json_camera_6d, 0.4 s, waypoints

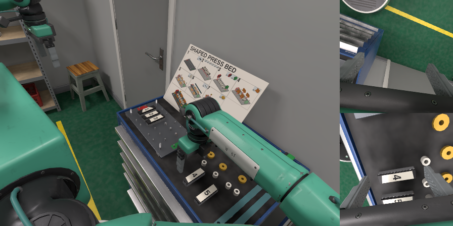R 75 159 631, -5 77 64, 81 -34 47, 95. L -442 -201 699, -5 77 64, -73 -47 50, 110. Base. Camera 593, 5 -76 -64
{"right": {"position": [0.075, 0.159, 0.631], "rotation": [-0.580, -0.544, 0.606, 0.813, -0.339, 0.474], "gripper": 0.095}, "left": {"position": [-0.442, -0.201, 0.699], "rotation": [-0.687, 0.442, -0.577, -0.725, -0.468, 0.505], "gripper": 0.110}, "base": [0.000, 0.000, 0.000]}

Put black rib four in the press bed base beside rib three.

{"right": {"position": [0.087, 0.191, 0.629], "rotation": [-0.580, -0.544, 0.606, 0.813, -0.339, 0.474], "gripper": 0.098}, "left": {"position": [-0.442, -0.201, 0.700], "rotation": [-0.686, 0.442, -0.578, -0.726, -0.469, 0.503], "gripper": 0.110}, "base": [0.000, 0.000, 0.000]}
